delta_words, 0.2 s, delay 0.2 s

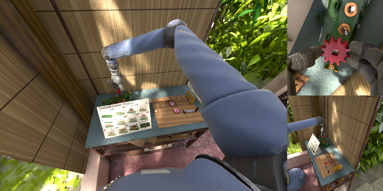R -230 621 672, 1 100 0, -67 0 75, 50, tips 0 -37 176, 15 36 178, -15 35 178. Base. Head -13 46. Camera 868, 0 72 69, 100 0 0

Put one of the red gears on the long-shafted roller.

R left 5 down 1 close 15t500510498i500492499m500493499 B500500500 E501500
